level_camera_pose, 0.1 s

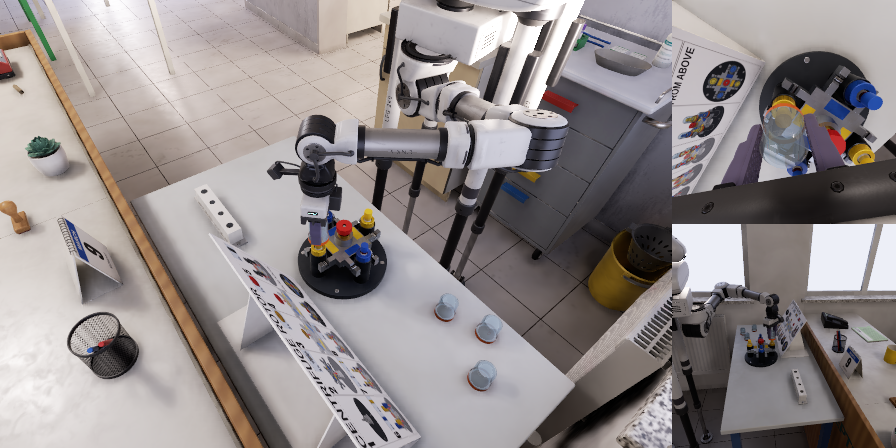R -23 613 543, 0 100 0, 12 0 99, 42. Base. Camera 774, 2 74 67, 100 -2 0
R494653386500600500512500599042 B500500500

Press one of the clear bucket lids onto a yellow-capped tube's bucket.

R494660386500600500513500599032
